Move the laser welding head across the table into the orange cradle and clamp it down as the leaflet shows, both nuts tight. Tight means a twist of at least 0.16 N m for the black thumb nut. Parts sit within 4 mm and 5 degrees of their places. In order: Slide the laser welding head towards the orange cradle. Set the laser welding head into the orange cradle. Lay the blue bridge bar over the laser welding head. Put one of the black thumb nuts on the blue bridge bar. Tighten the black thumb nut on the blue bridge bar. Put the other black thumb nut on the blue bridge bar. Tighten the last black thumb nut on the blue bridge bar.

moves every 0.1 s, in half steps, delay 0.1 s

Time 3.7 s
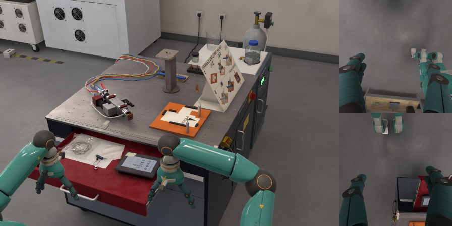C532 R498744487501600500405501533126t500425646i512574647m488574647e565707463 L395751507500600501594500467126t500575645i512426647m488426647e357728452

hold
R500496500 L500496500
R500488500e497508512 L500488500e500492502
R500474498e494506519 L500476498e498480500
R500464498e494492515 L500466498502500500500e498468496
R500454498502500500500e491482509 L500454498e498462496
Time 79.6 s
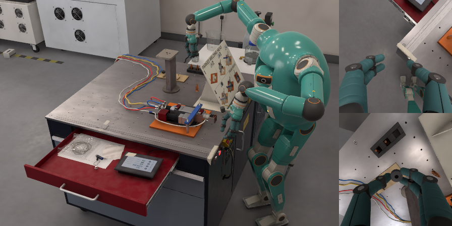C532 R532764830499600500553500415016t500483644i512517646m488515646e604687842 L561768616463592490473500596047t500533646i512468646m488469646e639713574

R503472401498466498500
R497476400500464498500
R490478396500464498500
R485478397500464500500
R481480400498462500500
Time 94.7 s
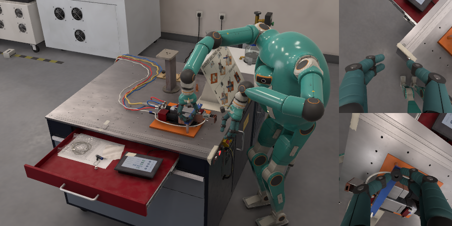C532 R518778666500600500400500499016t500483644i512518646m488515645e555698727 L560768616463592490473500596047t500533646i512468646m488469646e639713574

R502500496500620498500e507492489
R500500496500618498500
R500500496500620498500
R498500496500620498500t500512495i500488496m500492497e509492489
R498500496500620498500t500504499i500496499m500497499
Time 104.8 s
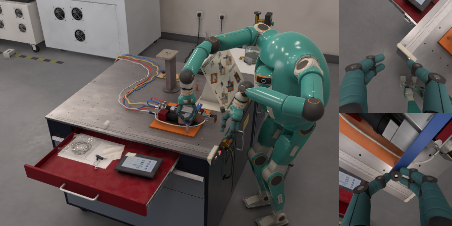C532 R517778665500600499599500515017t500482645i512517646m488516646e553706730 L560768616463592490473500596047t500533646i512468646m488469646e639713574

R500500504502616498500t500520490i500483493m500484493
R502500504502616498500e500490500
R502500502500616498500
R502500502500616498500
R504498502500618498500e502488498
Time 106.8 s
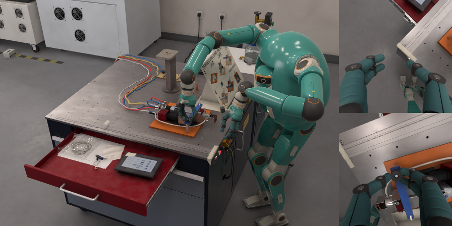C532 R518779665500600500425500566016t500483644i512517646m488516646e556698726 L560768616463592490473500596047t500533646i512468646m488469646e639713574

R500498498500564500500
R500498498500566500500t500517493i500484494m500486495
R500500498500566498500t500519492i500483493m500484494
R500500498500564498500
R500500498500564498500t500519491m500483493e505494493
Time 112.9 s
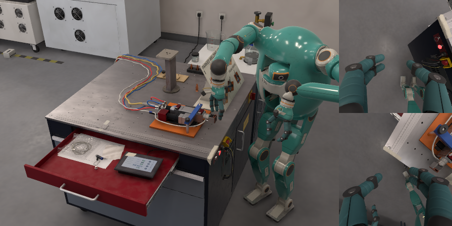C532 R551750633500600500476500597057t500463646i512536646m488536646e577693703 L616768608470592476437500578047t500533646i512468646m488469646e704713600

R476488557500490500500t500505500i500495500m500495500
R466482576500486500500i500495500m500495500
R460482589500484498500t500505499i500497500m500497500
R458482595500482498500t500501500i500499500m500499500e446450593
R458480597500480500500i500499500m500499500
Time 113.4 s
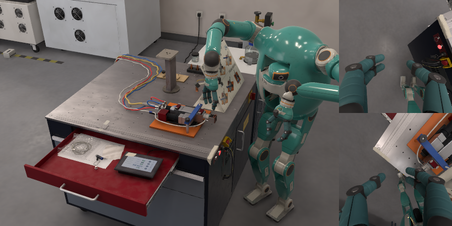C532 R544747650500600500466500594043t500470646i512529646m488529646e561677722 L616768608470592476437500578047t500533646i512468646m488469646e705713600

R458480595500480500500
R456480595500480500500
R455480598502478500500
R456480597502478500500e479482587
R456480595502478500500e487482586
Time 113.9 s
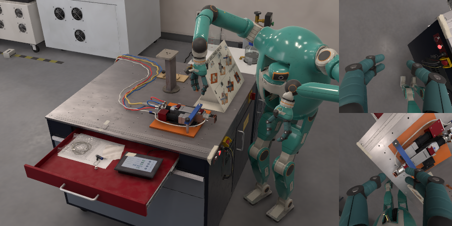C532 R532741676500600499448500585042t500470646i512529646m488529646e550669748 L616768608470592476437500578047t500533646i512468646m488469646e705713600

R456480595500476500500
R456482595500476500500
R456480595500476500500
R458482597502474500500
R460484597502474500500e503504578
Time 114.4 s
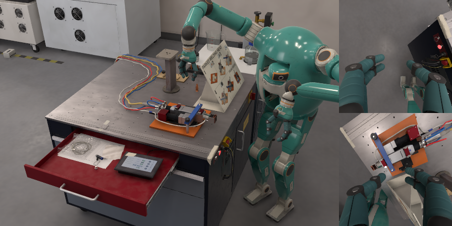C532 R520736703500600499430501572042t500470646i512529646m488529646e547667772 L616768608470592476437500578047t500533646i512468646m488469646e705713600

R458482597500474502500e508504576
R460482597500472502500
R463488599502472500500
R463488599500472500500
R463488601500472502500
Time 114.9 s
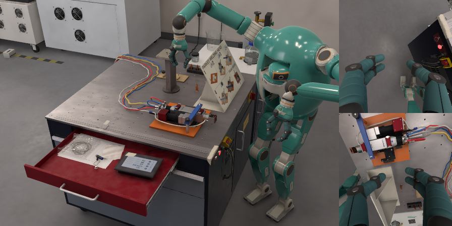C532 R510731729500600500414500552042t500470646i512529646m488529646e548670793 L616768608470592476437500578047t500533646i512468646m488469646e705713600

R465488602500472502500
R467488602502472500500
R469492602502472500500
R471494602500472500500
R473494604500472502500
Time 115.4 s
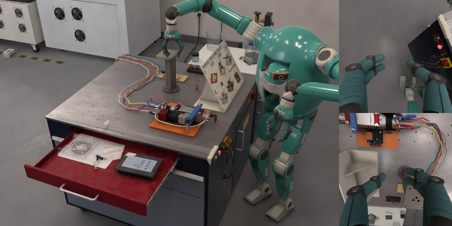C532 R501728757500600500404500528042t500470646i512529646m488529646e553676810 L616768608470592476437500578047t500533646i512468646m488469646e705713600

R475494603502472502500
R477496605502472502500
R477498605500472500500
R477500605500472500500
R477500605502474502500
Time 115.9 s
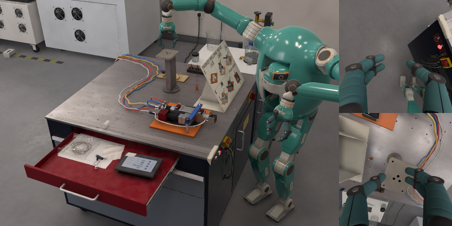C532 R494727786500600499400500502042t500470646i512529646m488529646e559682822 L616768608470592476437500578047t500533646i512468646m488469646e705713600

R479500603502474502500
R481502605500474502500
R481508605500474502500
R483516604502476502500
R485526602502476502500
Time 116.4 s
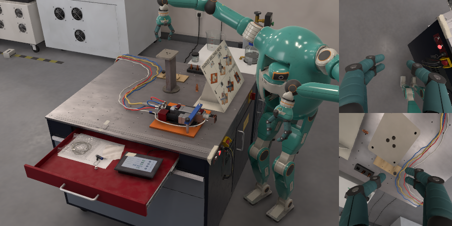C532 R489728815500600499403500477042t500470646i512529646m488529646e562684826 L616768608470592476437500578047t500533646i512468646m488469646e705713600

R489538598502476502500
R492554587502476500500
R492570573502478500500
R491588549500480502500
R493600529500480502500
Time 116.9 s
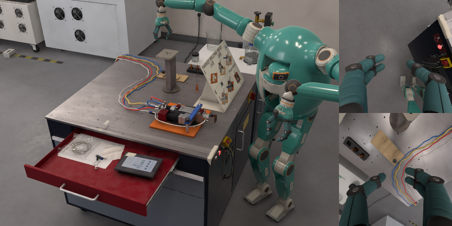C532 R487740840501600500410501457042t500470646i512529646m488529646e559687825 L616768608470592476437500578047t500533646i512468646m488469646e705713600

R495604513502482502500
R494606503500484502500
R494604499500484502500
R496598498500484500500
R498586498500486500500
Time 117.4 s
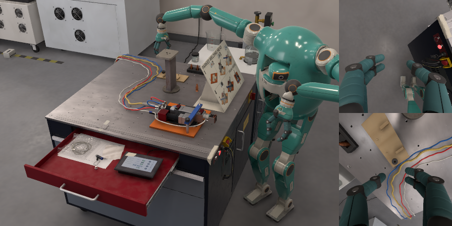C532 R485768844500600500419500442042t500470646i512529646m488529646e555693822 L616768608470592476437500578047t500533646i512468646m488469646e705713600

R498572500500490502500
R498558500
R498542500500498500500e496530496
R500524500e500520502
R500510502
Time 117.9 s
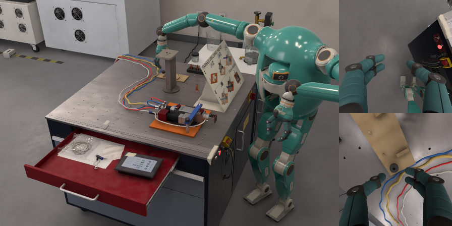C532 R485787843500600500424500435042t500470646i512529646m488529646e551703819 L616768608470592476437500578047t500533646i512468646m488469646e705713600

hold
hold
hold
R506510501
R510520503
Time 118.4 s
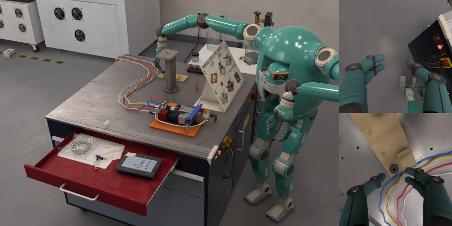C532 R485788844500600500424500435042t500470646i512529646m488529646e551704819 L616768608470592476437500578047t500533646i512468646m488469646e704713600

R506524503500500502500
R502526502
R500526500
R500524502
R500516500
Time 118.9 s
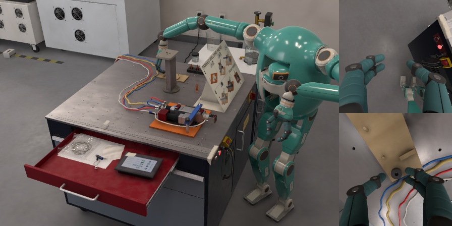C532 R486795844500600500424500435042t500470646i512529646m488529646e551706820 L616768608470592476437500578047t500533646i512468646m488469646e704713600

R500508500e503510506
hold
hold
hold
R500500500
Rt500505500i500496500m500496500
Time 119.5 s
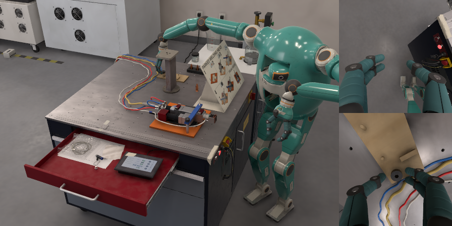C532 R486797844499600500424500435042t500470646i512529646m488529646e551708820 L616768608470592476437500578047t500533646i512468646m488469646e704713600

Rt500512500i500488500m500488500
Rt500512500
Rt500505500i500496500m500496500
Rt500507498i500496499m500495499
Rt500514495i500490497m500490497
Rt500521490i500484494m500484494
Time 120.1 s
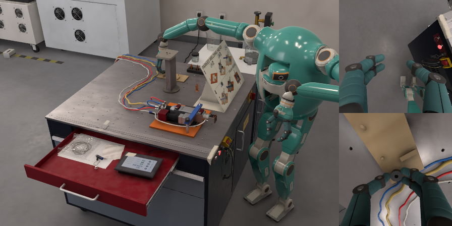C532 R486797844499600500424500435022t500481646i512519646m488519646e551708820 L616768608470592476437500578047t500533646i512468646m488469646e704713600

Rt500520491i500483494m500484494
Rm500484494
hold
hold
R500480500
R500460500500498500500
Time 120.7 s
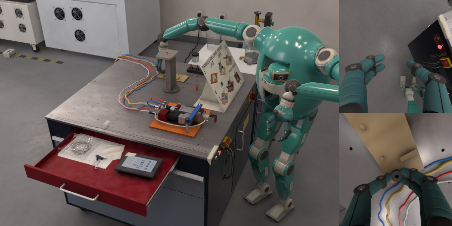C532 R486797844499600500424500435016t500484644i512518646m488517646e551708820 L616768608470592476437500578047t500533646i512468646m488469646e704713600

R500440500500488500500
R502428500500478498500
R502420500500472500500
R502416500500466500500
R504406500500462500500
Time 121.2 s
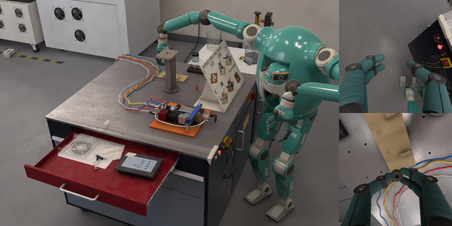C532 R486780844500600500434500425016t500484644i512517646m488517646e555699824 L616768608470592476437500578047t500533646i512468646m488469646e704713600

R506400499500460500500
R506396499502458500500
R506396497502456500500
R505398489500454500500
R508402479500452500500
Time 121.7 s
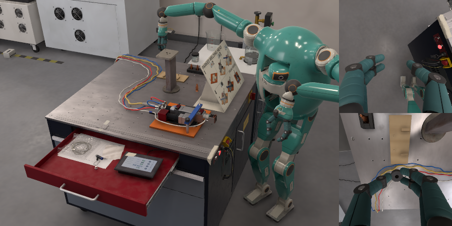C532 R488753844500600500467500406016t500484644i512517646m488517646e561690827 L616768608470592476437500578047t500533646i512468646m488469646e704713600

R507412455500450500500
R509426433500448500500
R509446417500446500500
R508460405500446500500
R507474399500444498500
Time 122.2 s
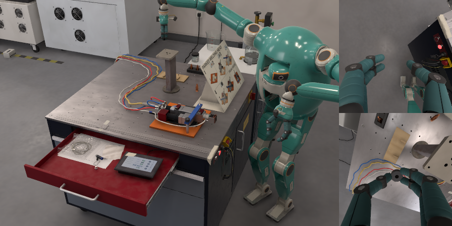C532 R489731830499600500514500401016t500484644i512517646m488517646e563685828 L616768608470592476437500578047t500533646i512468646m488469646e704713600

R507484397500442498500
R507492397500442500500
R506496395500442500500
R506500395500440500500
R506502395498440500500e479498472
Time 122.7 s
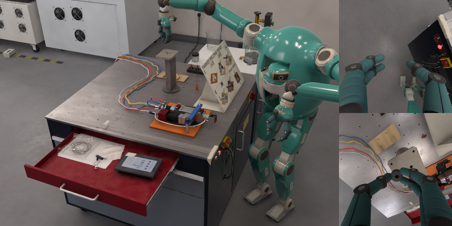C532 R491727802500600501563500422016t500484644i512517646m488517646e560686825 L616768608470592476437500578047t500533646i512468646m488469646e704713600

R509504396498440500500
R511504396500440500500
R515512398500440500500
R519514397498440500500
R523518401498440500500
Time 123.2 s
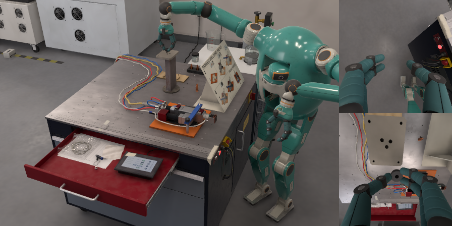C532 R493729773500600501595500470016t500484644i512517646m488517646e552686816 L616768608470592476437500578047t500533646i512468646m488469646e704713600

R527524402500440500500
R532528404500442500500
R534530406498442500500e477508460
R538534411498444500500e482502462
R541538413500446500500t500518493i500483494m500483494e481508460
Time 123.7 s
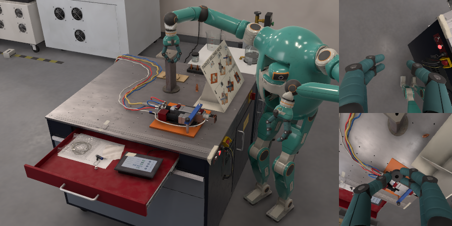C532 R501735747500600500597500525016t500484644i512517646m488517646e546688805 L616768608470592476437500578047t500533646i512468646m488469646e704713600

R543540415500446500500
R545544417498448500500
R550544422498450500500
R554546426500450500500t500518492i500486494m500486494
R561552433500454500500t500517493i500487495m500487495
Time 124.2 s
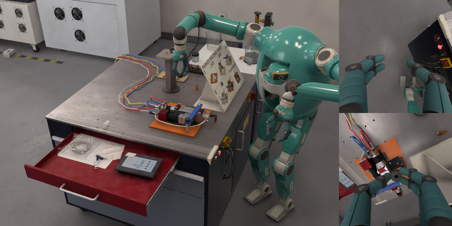C532 R513747723500600500572500569016t500483645i512516646m488516646e540692793 L616768608470592476437500578047t500533646i512468646m488469646e704713600

R566556440498456500500t500516493i500488495m500488495e490518463
R569556452498458500500
R570556460500460500500
R565556469500464500500
R553548474498466500500
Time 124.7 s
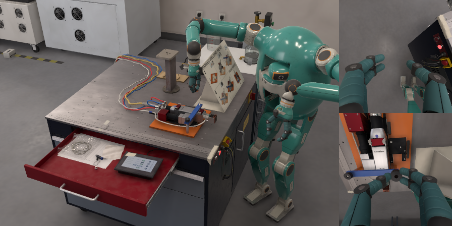C532 R531762708500600500538500592017t500483645i512517646m488516646e537699782 L616768608470592476437500578047t500533646i512468646m488469646e704713600

R536540484498468500500
R521532492500474500500
R509520495500484500500
R504510498
hold
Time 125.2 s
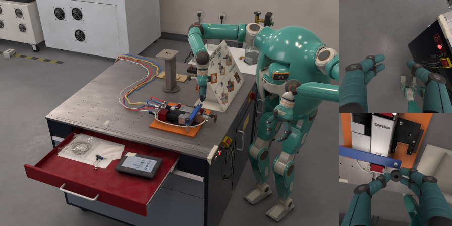C532 R540772704500600500513500599017t500483645i512517646m488516646e536704778 L616768608470592476437500578047t500533646i512468646m488469646e704713600

hold
hold
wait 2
R496500500
R492500501
R490502503
